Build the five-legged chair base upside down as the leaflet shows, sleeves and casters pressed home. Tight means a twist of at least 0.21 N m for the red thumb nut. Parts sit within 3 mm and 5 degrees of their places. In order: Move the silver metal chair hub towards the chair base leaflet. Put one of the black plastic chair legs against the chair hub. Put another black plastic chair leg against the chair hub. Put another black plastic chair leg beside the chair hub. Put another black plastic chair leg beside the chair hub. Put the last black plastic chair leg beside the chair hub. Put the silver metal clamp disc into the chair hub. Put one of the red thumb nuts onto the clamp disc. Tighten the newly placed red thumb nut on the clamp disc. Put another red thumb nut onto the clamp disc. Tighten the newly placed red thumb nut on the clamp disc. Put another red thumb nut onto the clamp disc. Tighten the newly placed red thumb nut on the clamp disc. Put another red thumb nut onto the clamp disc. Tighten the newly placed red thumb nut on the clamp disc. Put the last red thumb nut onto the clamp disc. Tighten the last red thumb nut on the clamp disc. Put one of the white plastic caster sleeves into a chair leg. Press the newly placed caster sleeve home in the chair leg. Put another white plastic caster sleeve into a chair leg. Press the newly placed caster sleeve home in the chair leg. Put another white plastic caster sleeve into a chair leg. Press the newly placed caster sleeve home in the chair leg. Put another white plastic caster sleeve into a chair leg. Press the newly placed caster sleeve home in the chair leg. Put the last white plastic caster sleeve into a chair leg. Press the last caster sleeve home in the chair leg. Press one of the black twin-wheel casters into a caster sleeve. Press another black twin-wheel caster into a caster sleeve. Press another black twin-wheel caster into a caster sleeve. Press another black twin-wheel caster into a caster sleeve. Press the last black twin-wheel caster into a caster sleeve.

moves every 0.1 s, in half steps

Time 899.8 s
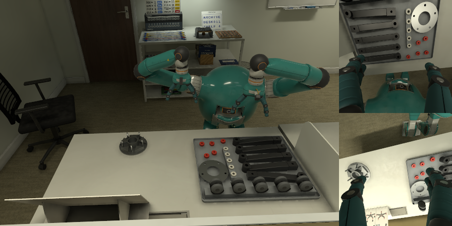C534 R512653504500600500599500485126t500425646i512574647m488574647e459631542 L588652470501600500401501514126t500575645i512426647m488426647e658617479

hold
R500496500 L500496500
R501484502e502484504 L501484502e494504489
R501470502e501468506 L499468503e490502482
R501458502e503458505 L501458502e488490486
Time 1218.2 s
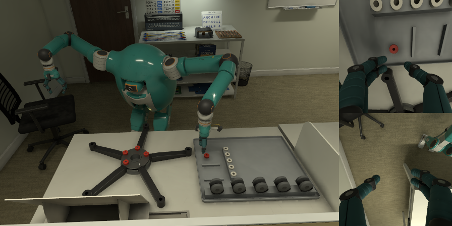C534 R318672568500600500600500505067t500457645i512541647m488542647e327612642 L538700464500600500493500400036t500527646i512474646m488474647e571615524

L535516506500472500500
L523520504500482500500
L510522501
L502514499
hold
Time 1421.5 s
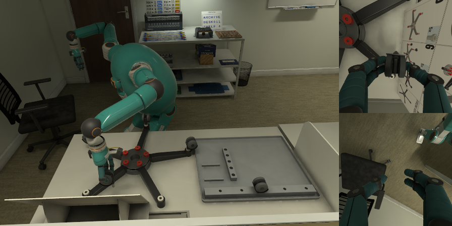C534 R322672663500600500566500425038t500472646i512527647m488527646e379612712 L432681405506600499503499400036t500527645i512474647m488473646e481616461

B506492491
hold
hold
hold
hold
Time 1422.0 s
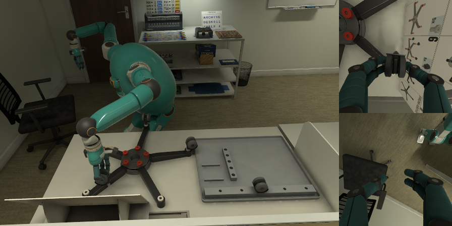C534 R322672665499600500566500425038t500472646i512527647m488527646e378612714 L429681406505600499502499400036t500527645i512474647m488473646e476616462

hold
hold
hold
L491500500500492500500
L481500499499482503500
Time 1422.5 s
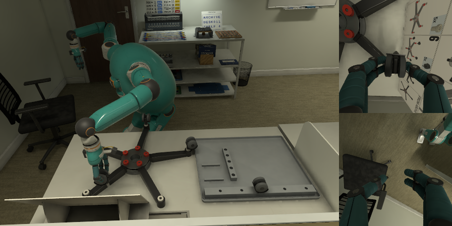C534 R322672665499600500566500425038t500472646i512527647m488527646e378612714 L428681406505600499506499400036t500527645i512474647m488473646e476616461

L472500499499476503500
L468500499499470503500
L463502499499466503500
L465502499499466503500
L463502499499466503500
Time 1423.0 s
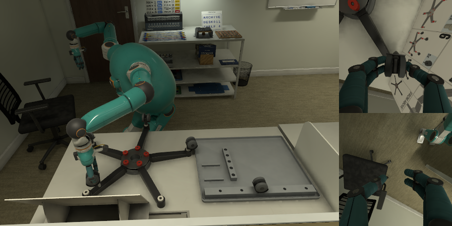C534 R322672665499600500566500425038t500472646i512527647m488527646e378612714 L419681406503600499535498406036t500527645i512474647m488473646e470618460

L463500499499466503500
L463500499499466503500
L464502501501466502500
L466502500501466502500
L465502499500468504500
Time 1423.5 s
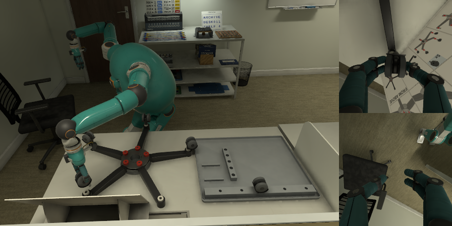C534 R322672665499600500566500425038t500472646i512527647m488527646e378612714 L409682405501600500564499423036t500527645i512474647m488473646e462620458

L470506498499472503500
L477512499501478502500
L486518499501486502500
L496518500
L500510500
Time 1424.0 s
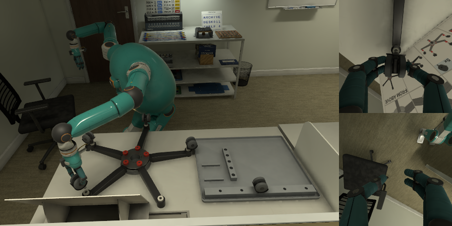C534 R322672665499600500566500425038t500472646i512527647m488527646e378612714 L404685405499600500574500433036t500527645i512474647m488473646e458622457

hold
L500500500
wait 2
L499514498501500502500
L500526496504500503500
L500526496
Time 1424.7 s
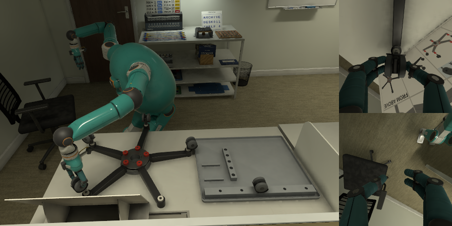C534 R322672665499600500566500425038t500472646i512527647m488527646e378612714 L404689405498600502574502433036t500527645i512474647m488473646e458624457

L499518498
L500518500
L500522500
L500524500
L500522500
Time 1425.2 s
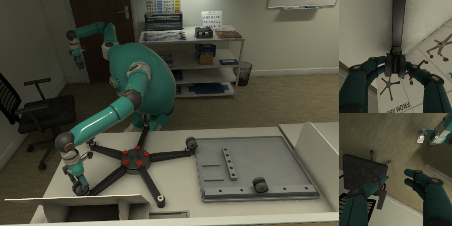C534 R322672665499600500566500425038t500472646i512527647m488527646e378612714 L404695405498600502574502432036t500527645i512474647m488473646e457626457

L500512500
L500504500
L500500500
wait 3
L501508502
L501516502
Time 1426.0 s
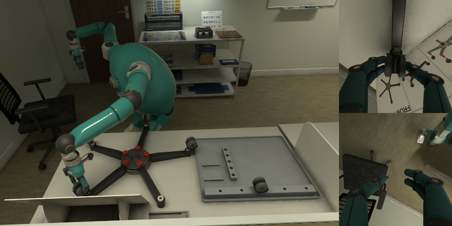C534 R322672665499600500566500425038t500472646i512527647m488527646e378612714 L404697405498600501574502432036t500527645i512474647m488473646e457627457

L502520504t500463481i500533486m500532487
L502526504
L502530504
L503534505i500532487m500531488
L503534505
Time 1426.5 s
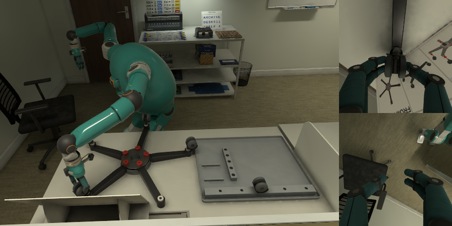C534 R322672665499600500566500425038t500472646i512527647m488527646e378611714 L404697405497600500574503433036t500527644i512474646m488474646e457627457

L503532505
L502522504
L501508502
L500496500
L500486500
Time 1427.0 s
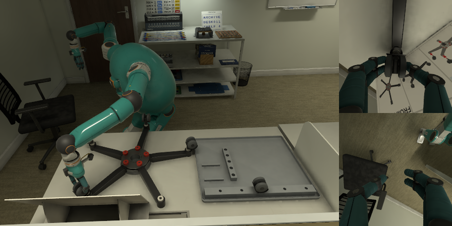C534 R322672665500600500566500425038t500472646i512527647m488527646e378612714 L404697405498600502574502432036t500527644i512474646m488474646e457627457

L502484499
hold
hold
hold
hold
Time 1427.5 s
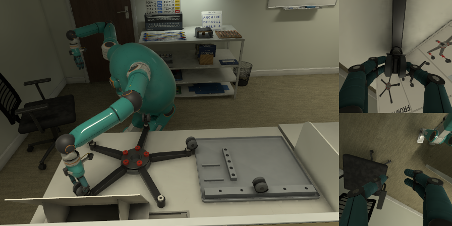C534 R322672664499600500566500425038t500472646i512527647m488527646e378612714 L404696405498600502574503433036t500527644i512474646m488474646e457627457

L498496501t500470488i500525492m500524492
L498500501t500489497i500509498m500509498e497494499
Lt500501500i500499500m500499500
Lt500502500i500498500m500498500
Lt500502500i500497500m500497500
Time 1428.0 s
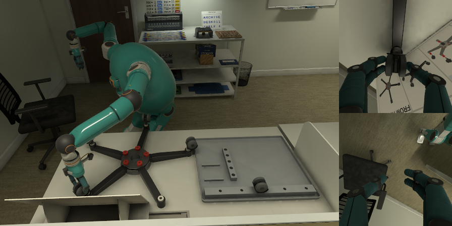C534 R322672665499600500566500425038t500472646i512527647m488527646e378611714 L404696404498600501574503433042t500530645i512472647m488472647e457626457

Lt500503500i500496500m500496500
L501490502t500507500i500493500m500493500
L501478502t500507500
L503468501t500504501
L500468500
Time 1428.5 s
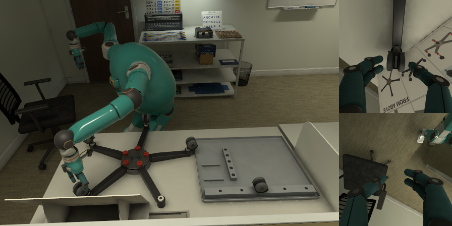C534 R322672665499600500566500425038t500472646i512527647m488527646e378611714 L404692405498600501574502432055t500537645i512465647m488465647e457624457

L500478500
Li500499500m500499500
hold
hold
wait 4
L514494497500508500500
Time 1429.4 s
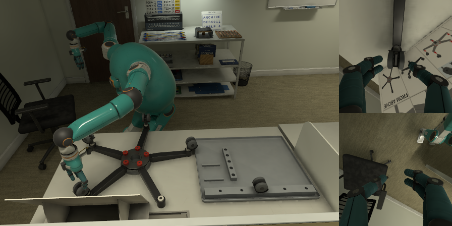C534 R322672665499600500566500425038t500472646i512527647m488527646e378611714 L404689405498600501573502432056t500537646i512464647m488464647e457623457

L530486493500516500500
L545480491497524499500
L552476490496530497500
L556472490498532496500
L558472489499532498500
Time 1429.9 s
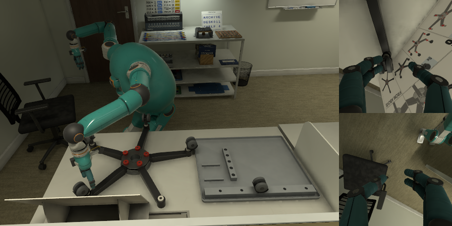C534 R322672665499600500566500425038t500472646i512527647m488527646e378611714 L418682402500600500553500415056t500537646i512464647m488464647e465620458

L560472488499534498500
L557472487498532496500
L553474489498530496500
L545480491499526498500
L531486494499518498500
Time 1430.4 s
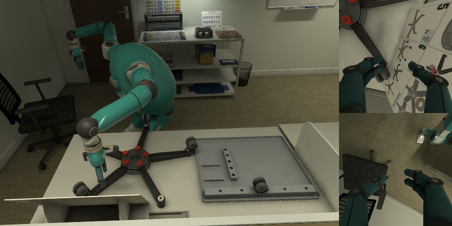C534 R322672665499600500566500425038t500472646i512527647m488527646e378611714 L432676399501600499528498404056t500537646i512464647m488464647e474617461

L519490497499510498500
L508496498
hold
L500500500500500500500
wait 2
B497503503
